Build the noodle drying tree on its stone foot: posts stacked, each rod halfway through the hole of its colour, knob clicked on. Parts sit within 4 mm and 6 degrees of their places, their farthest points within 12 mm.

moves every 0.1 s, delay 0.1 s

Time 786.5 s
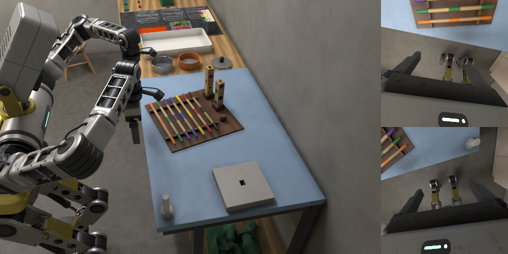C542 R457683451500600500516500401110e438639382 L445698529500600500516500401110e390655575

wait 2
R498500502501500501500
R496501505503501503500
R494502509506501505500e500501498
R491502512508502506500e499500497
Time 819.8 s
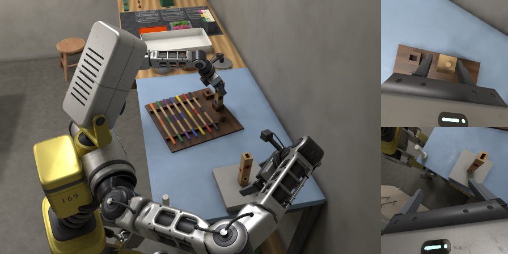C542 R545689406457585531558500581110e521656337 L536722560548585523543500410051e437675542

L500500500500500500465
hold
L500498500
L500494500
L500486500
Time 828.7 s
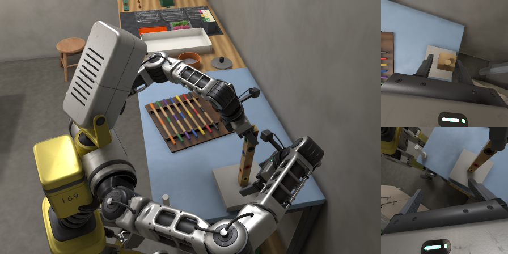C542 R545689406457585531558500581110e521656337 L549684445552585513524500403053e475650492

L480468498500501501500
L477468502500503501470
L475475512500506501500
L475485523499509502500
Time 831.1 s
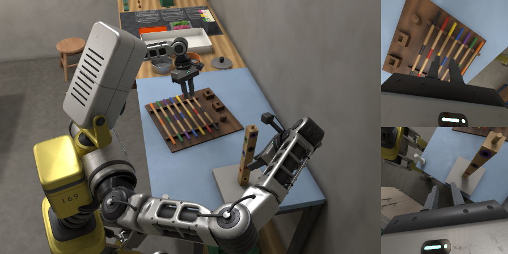C542 R546680416457585531558500581030e523652345 L499716539517596478424499435023e420678547

R503468546500501499500e504478547 L485533542504514502500
R504472546e503483550 L487533536503514502500
R507480542e502490550 L491530527503511501500
R509488534e500494545 L495524518502508500500
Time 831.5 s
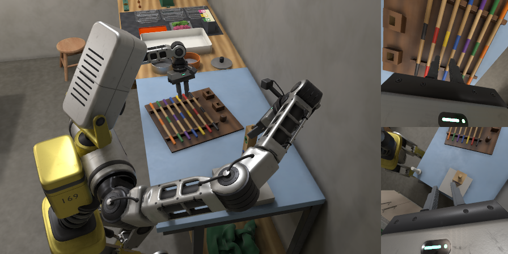C542 R547667435458585531559500581030e525644364 L493730555510597480412499452023e418682547

R508495522e500499532 L497516509501504500500
R506499512e501500520 L499508504
R504500505 L500503501501500500500
hold
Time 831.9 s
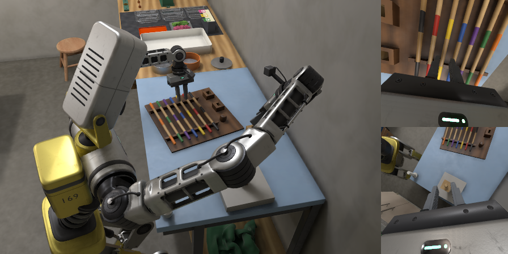C542 R550665444457585531559500581030e525643379 L492736559508598481410499457023e419684546

hold
hold
R500502500 L501503500
R499503501 L501507500500501500500
R498506502 L501513499
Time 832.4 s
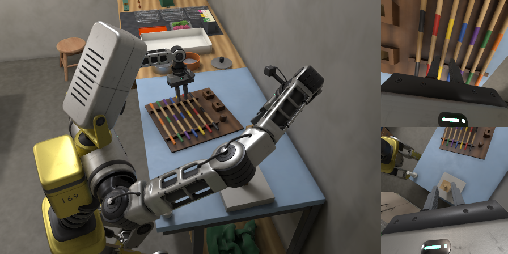C542 R550665444458585531559500581030e525643379 L492736559509598481410500457023e419684546

R497509502 L501517500
R496511502 L501518500
R496512503 L501514500
R496512503 L500509500
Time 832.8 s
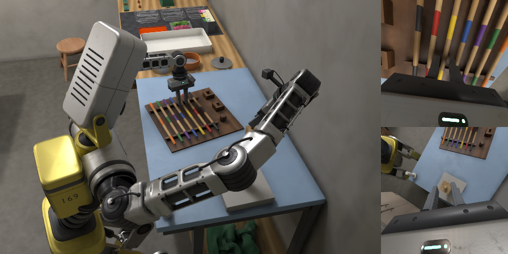C542 R549668445458585531559500581030e525644377 L492743559508598481409499458023e419686546

R497510503500501500500 L500505500
R498507501 L500502500
R499504501
hold
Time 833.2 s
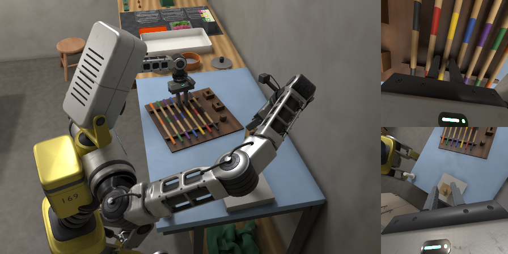C542 R547672446458585532560500580030e526645375 L492745559508598481409499457023e420687546

hold
R500500500 L500500500500500500477
hold
hold
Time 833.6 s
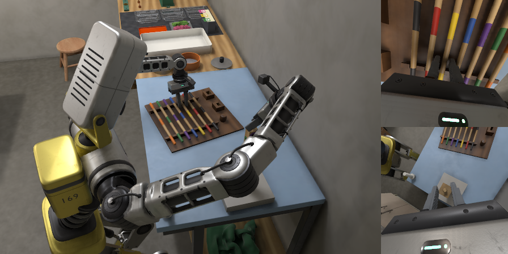C542 R547673446458585531560500580030e526646375 L492745559508598481409499458021e420687546

hold
L500499500
L500496500
L500491500
L500482500
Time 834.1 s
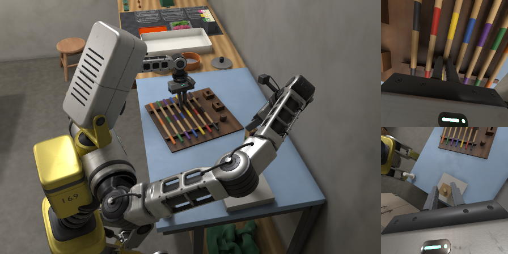C542 R547673446458585531560500580030e526646375 L492745559508598481409499458010e420687546

L500475500
L500477500e499488501
L500484500e500490501
L500492500e500497500
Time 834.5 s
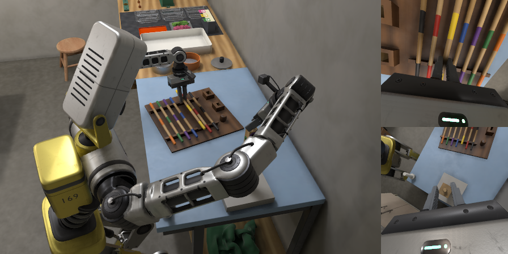C542 R547673446458585531560500580030e526646375 L492736559508598481409500458010e419684546

hold
L500500500
hold
R500501500500500500470 L500499500
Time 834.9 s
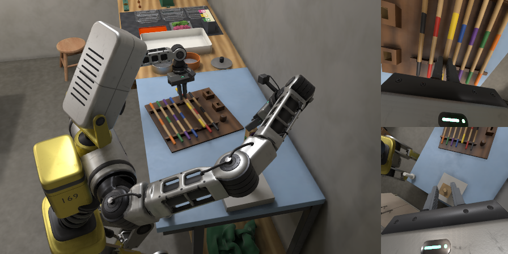C542 R547673446458585531560500580030e526645375 L492734559508598481409499457010e419683546

L502496498500501500500
L504492495
L510487488500502500500
R500501500 L517484480500503500500
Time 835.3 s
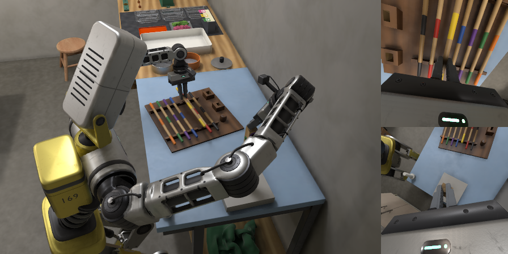C542 R547673446458585531560500580008e526646375 L493733558508598481409499458010e420682546

R500502500 L524487472500504500500
R499505500 L529492466500504500500
R499508500 L532498463500504499500
R500512500 L532502461500504499500e529500491
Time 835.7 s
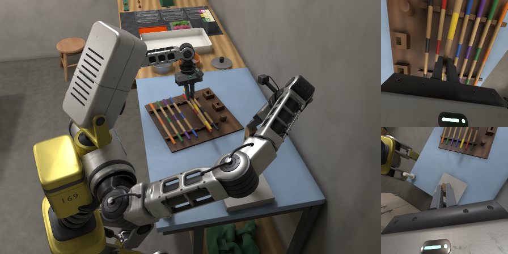C542 R547673446458585532560500580008e527646374 L502727547507598481407499463010e428681545

R500516500 L532506461500504500500e528498489
R501519500499499501500 L532508461500504500500
R501521500 L532509462500504500500
R502521501 L531511462500504500500
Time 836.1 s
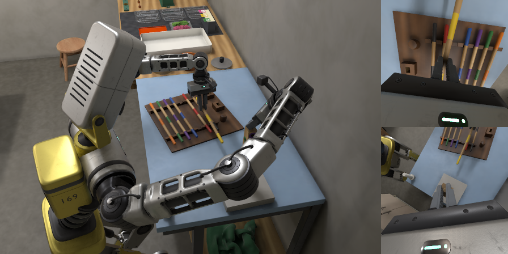C542 R546673446458584533560498580008e527646373 L516729530507598481405500469010e441681540

R502520501 L530511461499503500500
R502519501 L529510461499503500500
R502515500 L524508466500503500500
R502512500 L518506471500503500500
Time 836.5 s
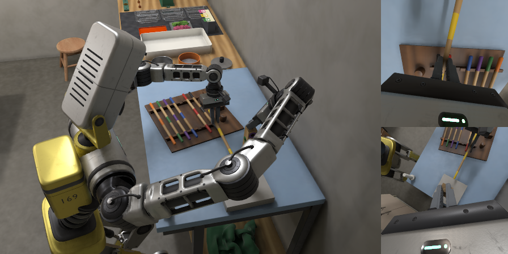C542 R546673446457584533559498581008e527647374 L528733514506598480404500474010e454684532

R501510500e500498500 L511504479
R501509500 L506501486
L503500493
L502501496
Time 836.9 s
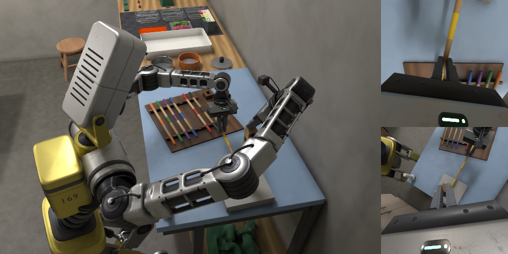C542 R547673446457584533559499581008e527646374 L533735504505598480403500476010e460685527

hold
hold
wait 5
L501501500
L502500499
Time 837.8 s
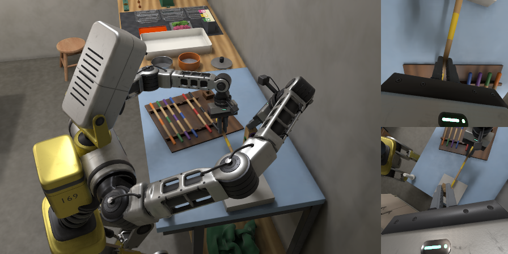C542 R547673446457584533559499581008e527646374 L534735503505598480403500476010e460685527

L502500498
L502500496
L502500495
L503500495
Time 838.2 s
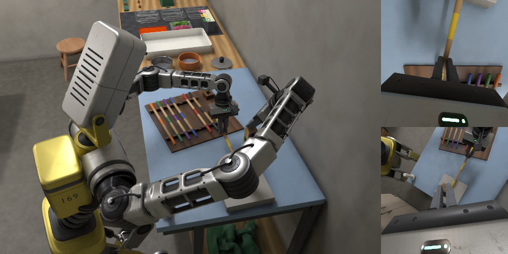C542 R547673446457584533559499581008e527646374 L534734502505598480403500476010e461685526

L503501495
L502501494
L502501494
L501500496
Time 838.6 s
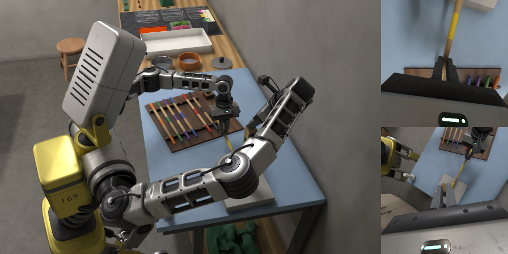C542 R547673446457584533559499581008e527646374 L535734500505598480403500476010e462685525

L501501498
hold
hold
L501500497
L502500493
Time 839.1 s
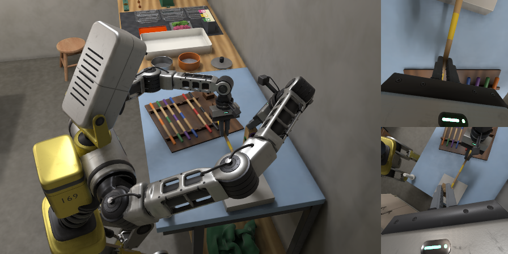C542 R547673446457584533559499581008e527646374 L535735499505598480403500476010e462685525

L504500486e505497495
L506501479e509497491
L508501471e511499487
L509501467e513500484
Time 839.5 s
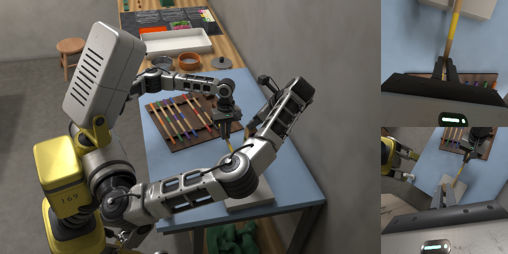C542 R547673446457584533559499581008e527646374 L537734493505598480403500476010e464684522

L509501465e512501483
L509500465e514499481
L509500464
L509500465
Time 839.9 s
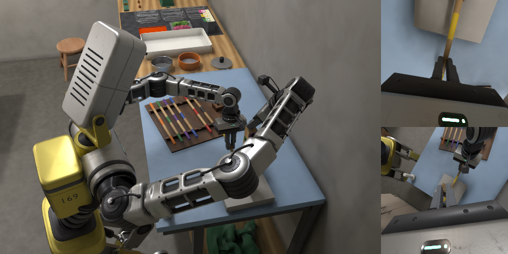C542 R547673446457584533559499581008e527646374 L540735479505598480403500476010e470684515

L508501468
L507501473
L505501481
L503500488
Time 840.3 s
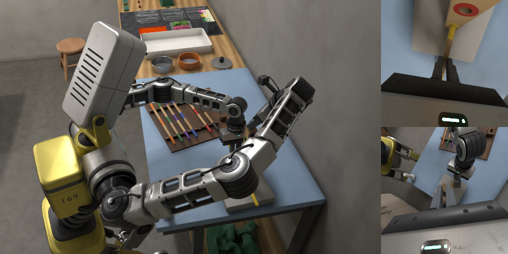C542 R547673446457584533559499581008e527646374 L544735465505598480403500476010e475684506

L502501495
hold
hold
hold
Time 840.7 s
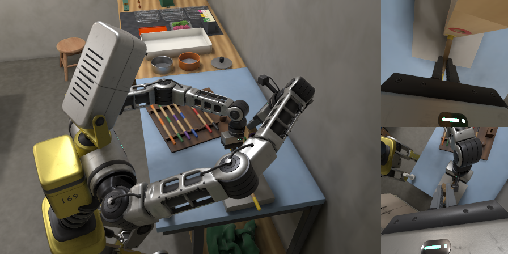C542 R547673446457584532559499581008e527646374 L544735462505598480403500476010e476684504

L501500500500500500516
hold
hold
hold
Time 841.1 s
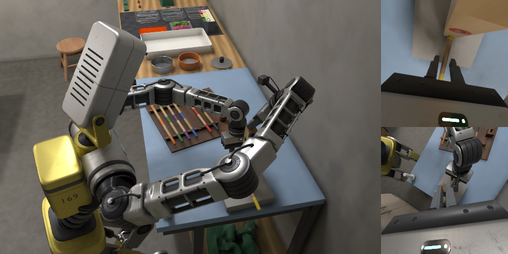C542 R547673446457584532559499581008e527646374 L545734462505598480403500476026e476684504

L500499501
L499495503
L496489507501500500500
L492483513501499500500
L485480521502498501500
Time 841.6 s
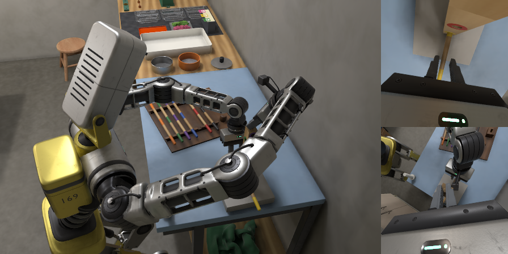C542 R547673446457584532559499581008e527646374 L543731464505598481403501476026e476683505

L476480528503497501500e483487531
L468485532503497501500e476489537
L463490533503497501500
L460495533503497502500
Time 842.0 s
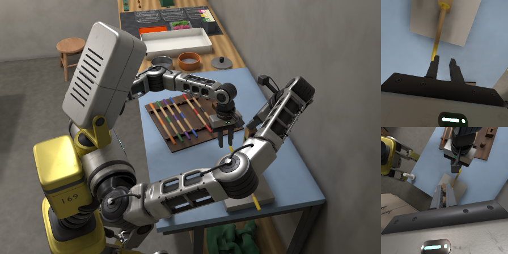C542 R547673446457584532559499581008e527646374 L532724476506599485404501472026e468678518

L459497532503497502500
L458500531503497502500
L457502530503497502500
L457504530504496502500e461498526
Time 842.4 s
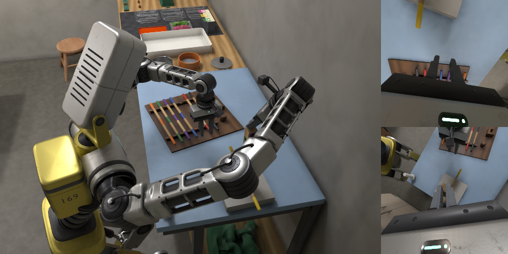C542 R547673446457584532559499581008e527646374 L514722489505599490405501467026e454678532

L457506530504496502500e459498523
L457508529503497502500e457500520
L457510529503497503500
L459513527503497503500
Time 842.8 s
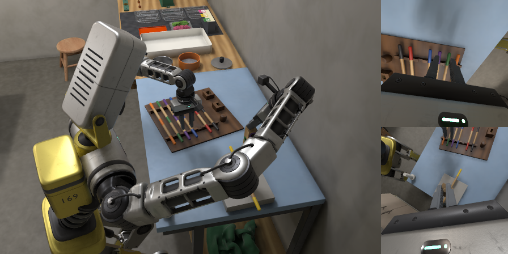C542 R547673446457584532559499581008e527646374 L495725501503600495407501463026e436678542

L461517525503497502500
L468519521503497502500
L477519515
L487517509501499501500
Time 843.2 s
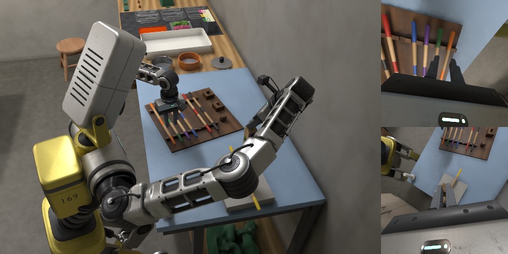C542 R547673446457584532559499581008e527646374 L480732511501600499409500458026e418680547

L494512504501499501500
L499506501
L501502500
hold
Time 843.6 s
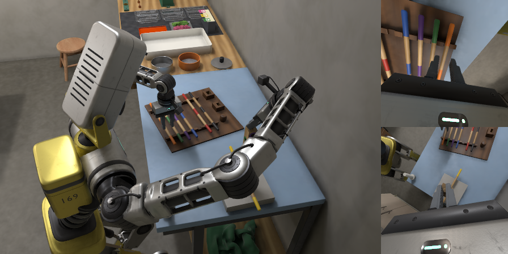C542 R547673446457584532559499581008e527646374 L477736512500600500409500458026e414682547

hold
L501504500
L501508500
L500514500
L500518500
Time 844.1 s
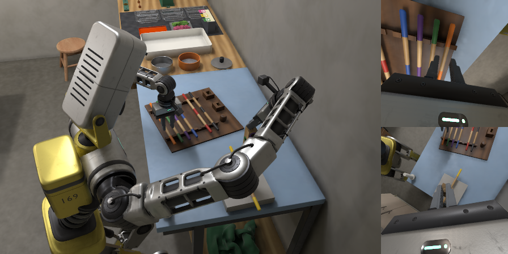C542 R547673446457584532559499581008e527646374 L477738512500600500409500458026e414682547

L501518500
L500515500
L501510500
L501506500
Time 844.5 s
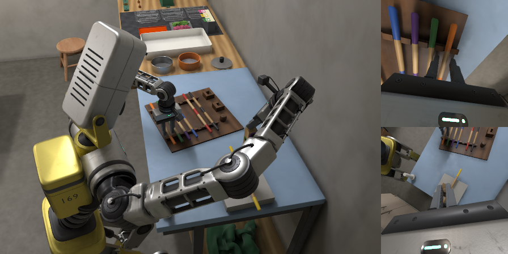C542 R547673446457584532559499581008e527646374 L477745512500600500409500458026e414685547

L501502500
hold
L500500500500500500474
hold
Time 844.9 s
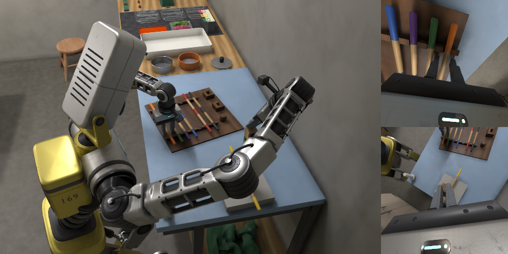C542 R547673446457584532559499581008e527646374 L477746512500600500409500458026e414685547

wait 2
L501500500
L501496500
L501491500
L501482501
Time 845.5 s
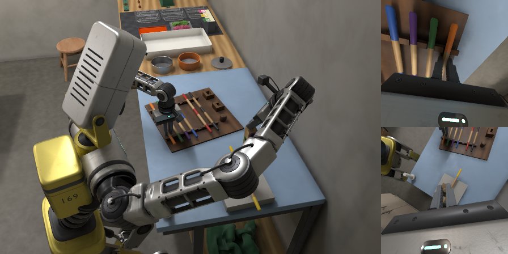C542 R547673446457584532559499581008e527646374 L477745512500600500409500458010e414685547

L500476501
L500478500500500500500e499489501
L500484499
hold
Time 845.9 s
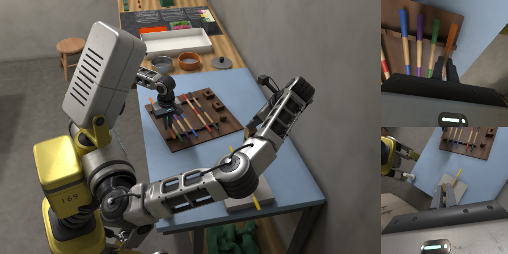C542 R547673446457584532559499581008e527646374 L477736512500600500409500457010e414682547

L501498500
hold
hold
L503498500500502500500
L507495499500504499500
